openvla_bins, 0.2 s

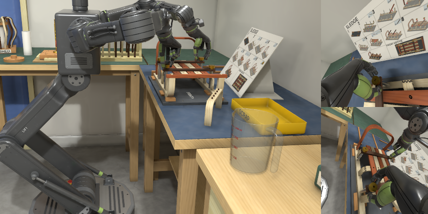R 24 -179 1411, -4 95 32, 46 -27 84, 32, tips 15 23 124, 24 71 125, 6 71 125, -10 40 62, -22 40 56. L 194 -238 1599, -4 94 33, -85 14 -51, 33, tips 15 -23 124, 24 -71 125, 6 -71 125, -10 -41 63, -22 -40 56. Base. Camera 1264, 4 -94 -33

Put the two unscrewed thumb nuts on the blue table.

127 128 128 125 190 150 87 128 128 128 128 128 128 128 128 128 128 128 128 128 128 129 128 128 128 126 190 149 88 128 128 128 128 128 128 128 128 128 128 128 128 128 128 129 128 128 128
